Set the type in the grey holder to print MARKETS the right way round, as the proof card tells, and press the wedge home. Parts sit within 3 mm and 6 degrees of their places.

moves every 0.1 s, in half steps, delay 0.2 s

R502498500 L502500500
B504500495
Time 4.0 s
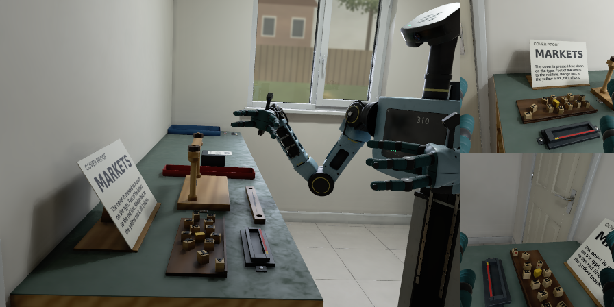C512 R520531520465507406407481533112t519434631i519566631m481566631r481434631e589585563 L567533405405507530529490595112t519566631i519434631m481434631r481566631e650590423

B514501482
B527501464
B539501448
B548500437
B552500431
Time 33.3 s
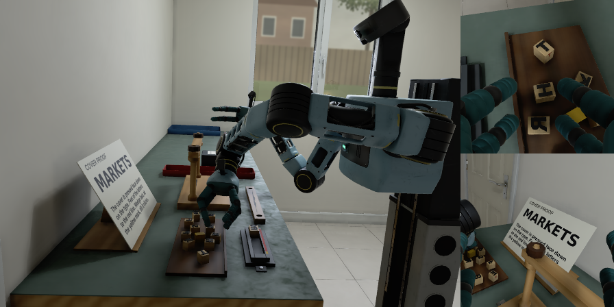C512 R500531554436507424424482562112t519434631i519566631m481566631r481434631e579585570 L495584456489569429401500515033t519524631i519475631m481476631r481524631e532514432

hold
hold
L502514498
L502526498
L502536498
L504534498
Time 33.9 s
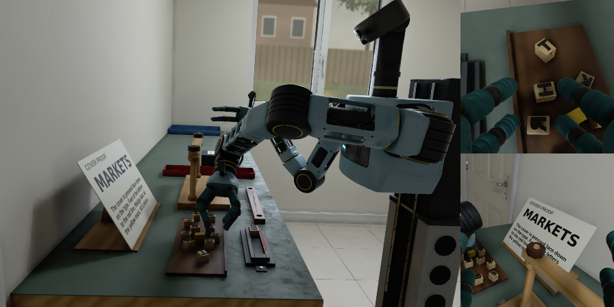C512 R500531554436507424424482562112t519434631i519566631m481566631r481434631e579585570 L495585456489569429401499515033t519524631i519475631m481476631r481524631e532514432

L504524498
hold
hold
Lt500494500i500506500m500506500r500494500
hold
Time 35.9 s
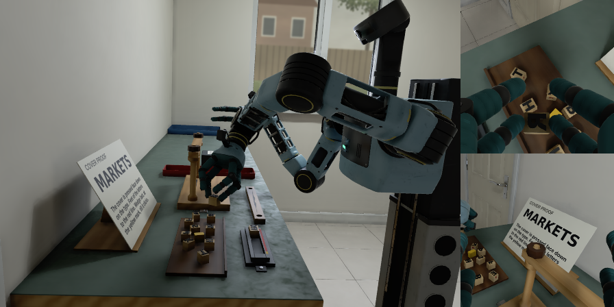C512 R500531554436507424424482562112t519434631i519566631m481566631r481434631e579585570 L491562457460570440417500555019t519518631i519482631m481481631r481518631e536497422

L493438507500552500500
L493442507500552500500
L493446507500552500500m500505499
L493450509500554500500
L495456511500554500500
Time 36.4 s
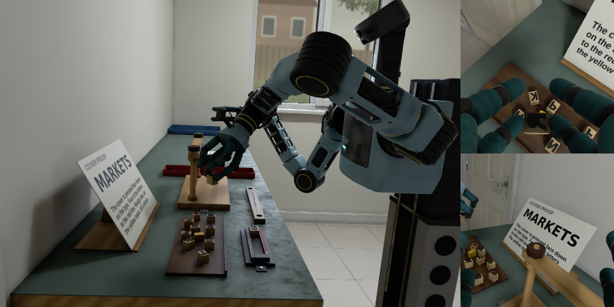C512 R500531554436507424424482562112t519434631i519566631m481566631r481434631e579585570 L489550459442569457441500581019t519518631i519482631m481481631r481518631e541490412

L495460511500554500500m500505498r500495499
L497466510500552500500e531490445
L497468512500552502500
L499474512500552500500
L499478512502552500500
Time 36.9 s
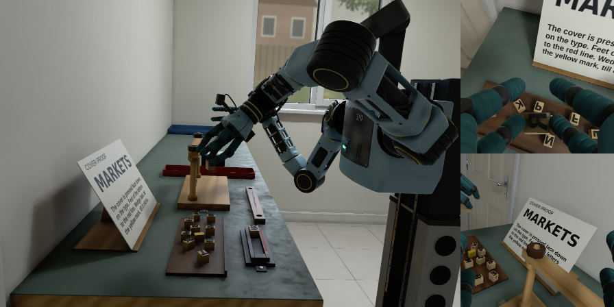C512 R500531554436507424424482562112t519434631i519566631m481566631r481434631e579585570 L487543462431570480473500596019t519518631i519482631m481482631r481518632e547487401

L501484512502554500500m500505499r500494498
L501488512502554500500
L503494514500554502500
L505498514500552502500m500506498
L507504513500552502500
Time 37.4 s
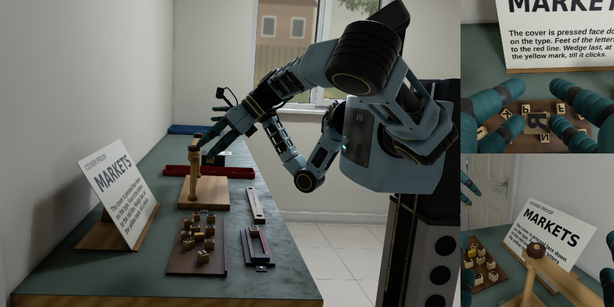C512 R500531554436507424424482562112t519434631i519566631m481566631r481434631e579585571 L487540465429570506509500600019t519518631i519482631m481481631r481518631e552490391

L507508513502552500500r500494498
L511516513502554500500e520528460
L513520513502554500500m500506498
L515526511500554500500m500507498
L519532510500554500500
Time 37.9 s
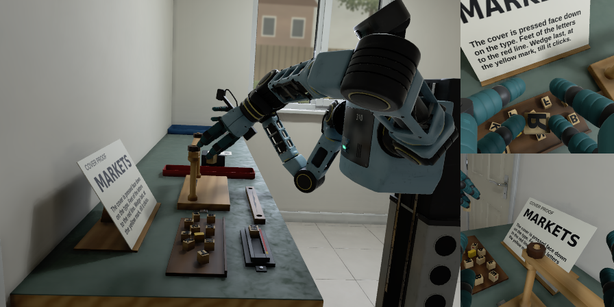C512 R500531554436507424424481562112t519434631i519566631m481566631r481434631e579585571 L488542469434570528540500592019t519518631i519482631m481482631r481518631e555495384

L521538510500554500500
L525544508502552500500
L531550507502552500500
L534558503502552500500
L540564500500554500500
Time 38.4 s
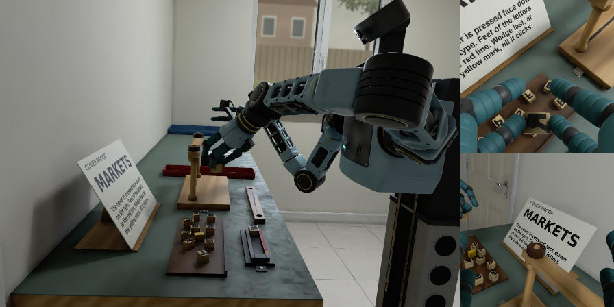C512 R500531554436507424424482562112t519434631i519566631m481566631r481434631e579585570 L493550471450570552572500570019t519518631i519482631m481482631r481518631e558503377

L546570498500554500500r500493497
L554576495500554500500
L559580488500554500500m500508498
L569584483500554500500r500493498
L574586477500552500500
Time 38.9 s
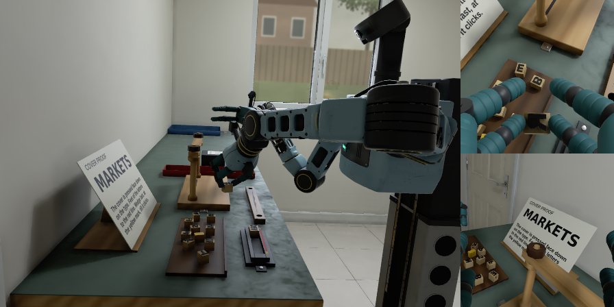C512 R500531554436507424424482562112t519434631i519566631m481566631r481434631e579585570 L502564471471570566592500540019t519518631i519482631m481482631r481518631e560513372

L577582470502548500500
L575574469502542500500
L564562472500534500500
L550550477500524500500e517518490
L531534485500516500500r500492498
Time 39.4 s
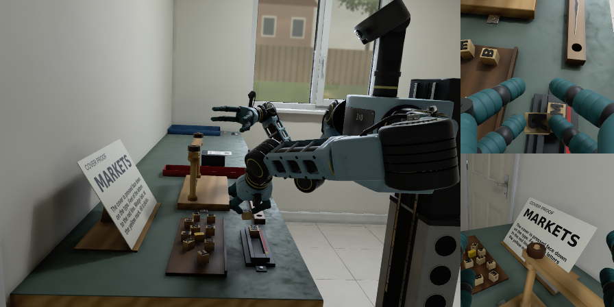C512 R500531553436507424424481562112t519434631i519566631m481566631r481434631e579585570 L516579466492569572599500510019t519518631i519482631m481482631r481518631e566523368

hold
hold
hold
hold
hold
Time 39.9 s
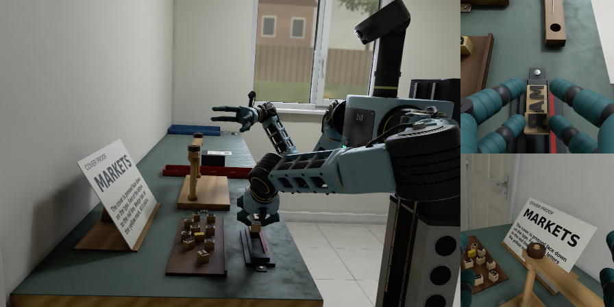C512 R500531553436507424424481562112t519434631i519566631m481566631r481434631e579585571 L520583464497569572600500503019t519518631i519482631m481482631r481518631e568524367

Lm500508498
Lr500491498
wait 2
L502510502500498500500
L502522502500496500500m500509497
L502526502
L502524500r500492497
L500520500
L502518502
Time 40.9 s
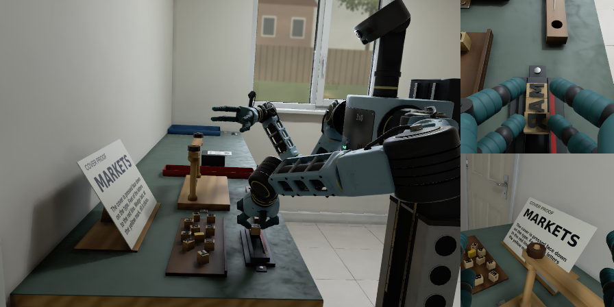C512 R500531553436507424424481562112t519434631i519566631m481566631r481434631e579585570 L520586464497569572600500505019t519518631i519482631m481482632r481518632e567525367

L502516502
L502512502t500506500i500494500m500503497r500497497
Lt500509500i500491500m500498498r500502498
Lm500497498r500503498
Lm500496499r500504499
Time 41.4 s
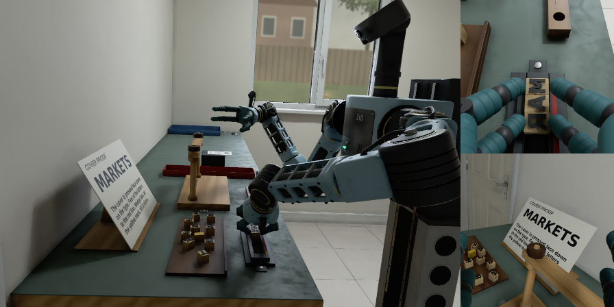C512 R500531553436507424424481562112t519434631i519566631m481566631r481434631e579585571 L520590465496569572600500505025t519521631i519480631m481482631r481518631e566526368

Lm500495500r500505500
Lm500495501r500505501
Lr500504502
Lm500497501
hold
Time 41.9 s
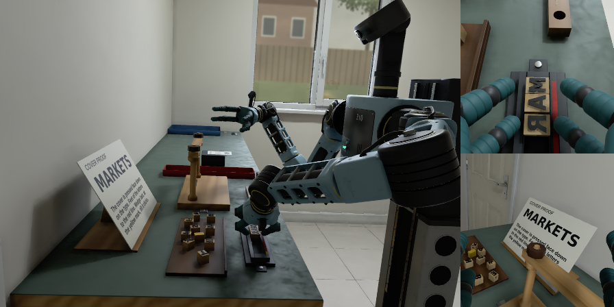C512 R500531553436507424424481562112t519434631i519566631m481566631r481434631e579585570 L520590465496569572600500505037t519527631i519474631m481476630r481524630e566526368

hold
L502480500
L498462500500496500500
L479452492500486500500
L458456484502472500500t500499500i500501500r500498500
L437468474504462502500t500495499i500507499m500506499r500493498
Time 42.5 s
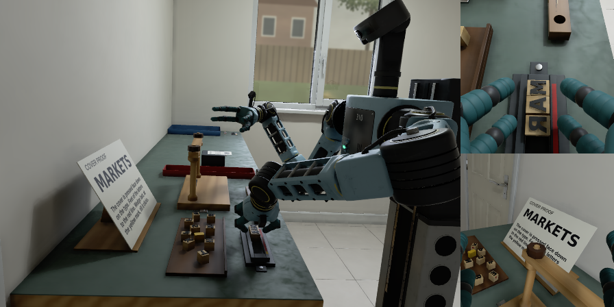C512 R500531553436507424424481562112t519434631i519566631m481566631r481434631e579585570 L519586464495569572600500507037t519527631i519474631m481474631r481526631e567525367

L425478469506454501500t500499500i500501500m500500501r500499500
L418486466506450503500t500495499i500507499m500506499r500493499e502488498
L418490466506448503500t500501500i500499500m500499500r500502500e500482502
L418492466506448503500r500502500
L418494466504448504500m500498501
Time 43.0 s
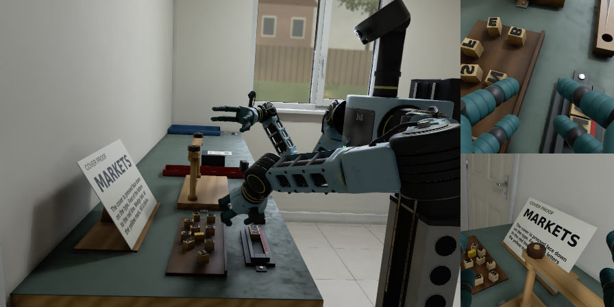C512 R500531553436507424424481562112t519434631i519566631m481566631r481434631e579584570 L504581459474567570593500536028t519522631i519478631m481477630r481521631e569523366

L418496466504448504500
L418498466505448506500
L418500466505450506500
L420504468505450506500
L433512472503458506500
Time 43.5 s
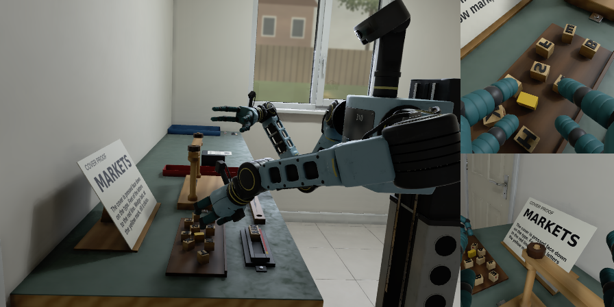C512 R500531553436507424424481562112t519434631i519566631m481566631r481434631e579585571 L487581452450564558576500565032t519525631i519476631m481475631r481524631e566520368

L448518477503466506500
L468516485500478504500
L485510491
L496504496500494502500
hold
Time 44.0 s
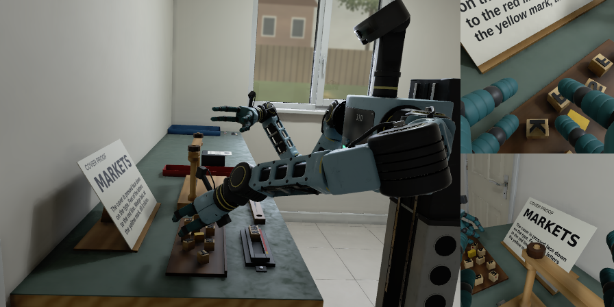C512 R500531553436507424424481562112t519434631i519566631m481566631r481434631e579585571 L477583448437562548561500579032t519525631i519476631m481475631r481524631e562524370

hold
hold
L502512502
L502526504500502500500
L502536504
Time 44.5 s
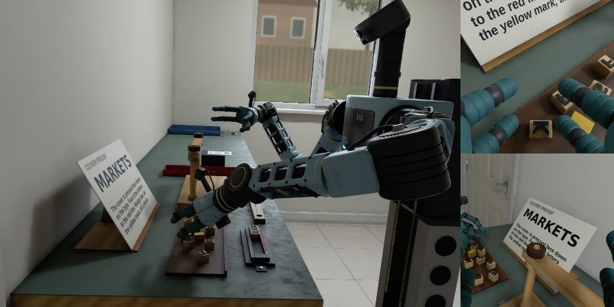C512 R500531553436507424424481562112t519434631i519566631m481566631r481434631e579585571 L477584447437561547560500580032t519525631i519476631m481475631r481524631e562525370

L502534502
L502524502
hold
hold
Lt500496500i500504500m500506499r500496500
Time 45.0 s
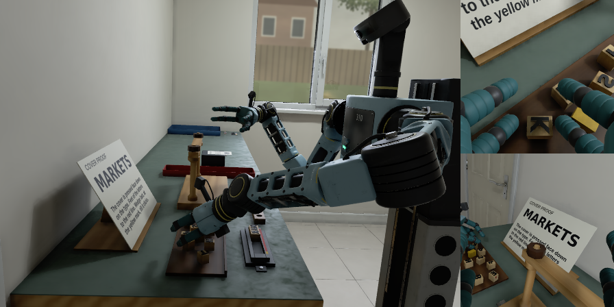C512 R500531553436507424424481562112t519434631i519566631m481566631r481434631e579585571 L477590448437561548561500580032t519525631i519476631m481475631r481524631e562528371

hold
Lt500496500i500504500r500496500
Lt500496500i500504500m500504500r500496500
Lt500494499i500509498m500509498r500491498
Lt500487495i500521492m500521492r500479492
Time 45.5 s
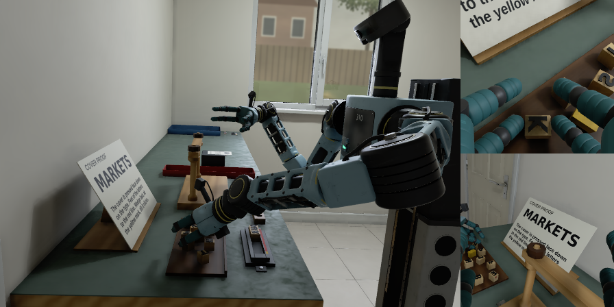C512 R500531553436507424424481562112t519434631i519566631m481566631r481434631e579585571 L477590448437562548561500580023t519520631i519480631m481481631r481520631e561528371

Lt500482491i500528485m500529485r500471485
Lt500504502i500494503m500500501r500499501
L502496500i500486506m500499501r500500501
L502480500t500508504
L502460500500502500500r500498500
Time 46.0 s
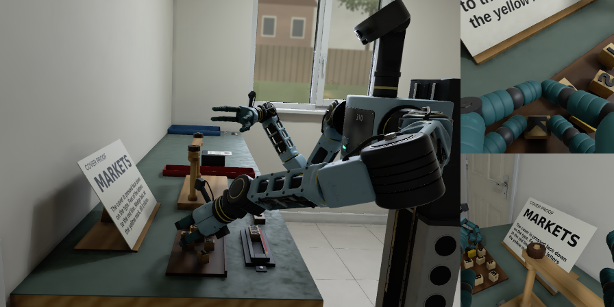C512 R500531553436507424424481562112t519434631i519566631m481566631r481434631e579585571 L477590448437562548561500580009t519514630i519490629m481482631r481519631e561528371

L502442502500508500500
Re500500500 L509432509500518500500e502442498
L533442525500530500500m500502499r500497499
L562458542500542498500
L594476553500548498500r500497499
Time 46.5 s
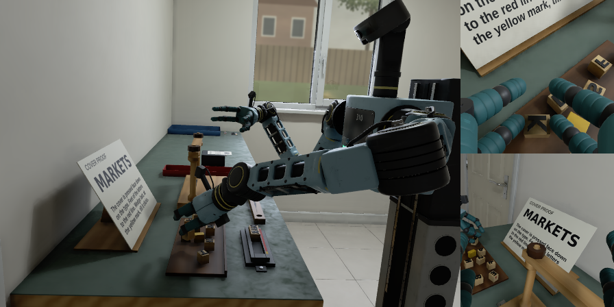C512 R500531553436507424424481562112t519434631i519566631m481566631r481434631e579585571 L477582449440562551565500576018t519517631i519483631m481481632r481519632e562523370

L612488557500552498500m500503499r500497499
L620498555500554500500
L621504548500554500500r500497499
L616508537500556500500m500504499
L609508526502556500500r500496499
